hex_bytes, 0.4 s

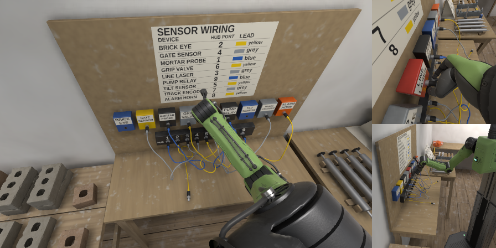R 110 558 552, -27 79 55, 95 31 3, 16, tips 15 26 124, 15 68 125, 7 44 68, -10 40 63. Base. Head -34 46. Camera 1625, 0 72 70, 100 0 0

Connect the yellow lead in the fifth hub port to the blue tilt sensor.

7A680A6B87C980E7A1D768008008008008008007F47E883680080380F800800800800800
